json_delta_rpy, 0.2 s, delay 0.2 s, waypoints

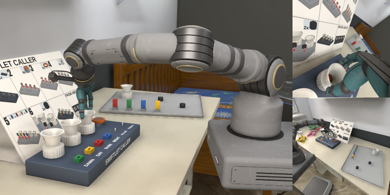R 554 -81 110, 0 1 -100, 3 -100 -1, 62, tips 14 2 105, 20 77 106, 5 77 105. Base. Camera 315 853 395, 5 -97 -24, -100 -6 1

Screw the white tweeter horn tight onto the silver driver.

{"arm": {"position": {"x": -2.0, "y": 0.7, "z": -2.3}, "rotation": {"roll": 0.1, "pitch": 0.0, "yaw": 54.0}, "grip": 0.82, "thumb": {"thumb_x": -1.0, "thumb_y": -2.0, "thumb_z": 0.0}, "index": {"index_x": 0.2, "index_y": 1.8, "index_z": -0.1}, "middle": {"middle_x": 0.7, "middle_y": 1.7, "middle_z": -0.2}}, "base": {"forward": 0.0, "left": 0.2, "turn_left": 0.0}}
